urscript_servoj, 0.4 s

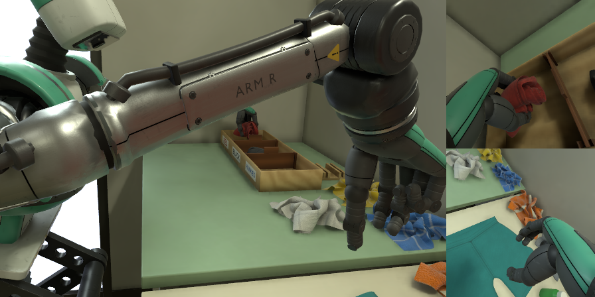R joints 17 93 18 107 104 -71 -8, 503 -379 198, -1 1 -100, 89 45 0, 49, tips 15 15 125, 23 79 126, 6 79 126, -10 40 66, -22 39 59. L joints 92 55 -54 30 79 -59 -23, 659 634 73, 5 0 -100, -98 -17 -5, 21, tips 15 -29 125, 23 -64 125, 6 -65 125, -10 -41 65, -22 -39 59. Torso joints 140. Base. Camera 261 -688 377, 22 94 -26, 98 -21 4
servoj([0.3010, 1.6239, 0.3082, 1.8638, 1.8201, -1.2411, -0.1366]) # right
rq_move(124) # right
set_thumb([0.015, 0.015, 0.125]) # right
set_index([0.023, 0.079, 0.126]) # right
set_middle([0.006, 0.079, 0.126]) # right
set_ring([-0.010, 0.040, 0.066]) # right
set_little([-0.022, 0.039, 0.059]) # right
servoj([1.6136, 0.9682, -0.9349, 0.5277, 1.3723, -1.0225, -0.3940]) # left
rq_move(200) # left
set_thumb([0.015, -0.029, 0.125]) # left
set_index([0.023, -0.064, 0.125]) # left
set_middle([0.006, -0.065, 0.125]) # left
set_ring([-0.010, -0.041, 0.065]) # left
set_little([-0.022, -0.039, 0.059]) # left
set_torso([0.140])
set_base([0.000, 0.000, 0.0000])

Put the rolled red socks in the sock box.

set_middle([0.006, 0.079, 0.125]) # right
set_little([-0.021, 0.038, 0.059]) # right
servoj([1.6027, 0.9493, -0.9282, 0.4949, 1.3771, -1.0087, -0.4146]) # left
rq_move(203) # left
set_thumb([0.015, -0.030, 0.124]) # left
set_index([0.024, -0.063, 0.125]) # left
set_ring([-0.010, -0.041, 0.064]) # left
set_little([-0.021, -0.039, 0.059]) # left
set_base([0.000, 0.000, -0.0001])
